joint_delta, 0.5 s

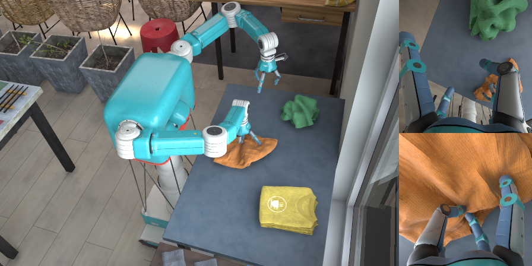R joints 92 2 -90 75 90 -73 1, 365 105 16, 0 0 -100, -1 100 0, 0, tips 0 -7 121, 78 0 121, 0 6 121, -84 0 118. L joints 81 80 -68 110 -79 90 38, 431 336 199, 0 0 -100, 98 -18 0, 70, tips 0 42 123, 96 0 109, 0 -42 123, -96 0 109. Torso joints 415. Base. Camera 697 -1001 1369, -30 60 -74, 94 32 -12

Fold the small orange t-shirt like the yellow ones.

R526567542590506493530500t500525478i497500501m500466464r499500500 L500500500500500500500499t500501500i499500501m500500500r501500501 B500500500
